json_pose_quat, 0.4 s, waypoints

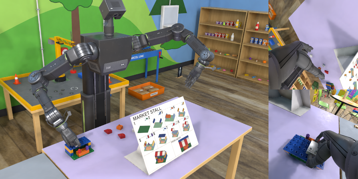R 282 -407 54, -11 39 -91, 99 -1 -12, 30, tips 13 11 91, 13 69 91, 5 38 53, -8 34 48, -17 29 50. L 496 309 301, 2 -80 -60, 53 -50 69, 81, tips 13 10 103, 18 -89 104, 3 -90 105, -11 -90 102, -24 -88 86. Base. Camera 1355 -1003 865, -67 64 -37, 68 73 3
{"right": {"position": [0.282, -0.407, 0.054], "rotation": [0.181, -0.703, -0.680, -0.099], "gripper": 0.030, "thumb": [0.013, 0.011, 0.091], "index": [0.013, 0.069, 0.091], "middle": [0.005, 0.038, 0.053], "ring": [-0.008, 0.034, 0.048], "little": [-0.017, 0.029, 0.050]}, "left": {"position": [0.496, 0.309, 0.301], "rotation": [0.433, 0.859, 0.249, -0.114], "gripper": 0.081, "thumb": [0.013, 0.010, 0.103], "index": [0.018, -0.089, 0.104], "middle": [0.003, -0.090, 0.105], "ring": [-0.011, -0.090, 0.102], "little": [-0.024, -0.088, 0.086]}, "base": [0.000, 0.000, 0.000]}

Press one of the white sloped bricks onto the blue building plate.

{"right": {"position": [0.299, -0.408, 0.083], "gripper": 0.034, "thumb": [0.013, 0.008, 0.093], "index": [0.013, 0.071, 0.094], "middle": [0.005, 0.036, 0.058], "ring": [-0.008, 0.034, 0.051], "little": [-0.017, 0.031, 0.050]}, "left": {"middle": [0.003, -0.089, 0.105]}}
